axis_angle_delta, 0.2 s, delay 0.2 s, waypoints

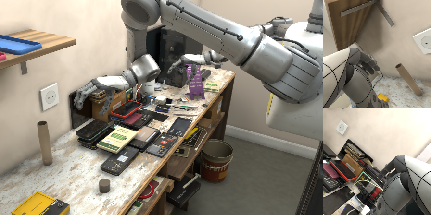R 569 -271 187, 44 16 -88, 83 30 47, 58, tips 10 0 134, 16 102 135, 7 47 80, -11 44 71. L 672 250 227, 30 43 -85, -49 -70 -53, 74, tips 11 -6 134, 25 -96 135, 7 -96 135, -11 -97 132. Camera 80 967 710, 37 -81 -46, -90 -44 5

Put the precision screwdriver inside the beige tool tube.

done
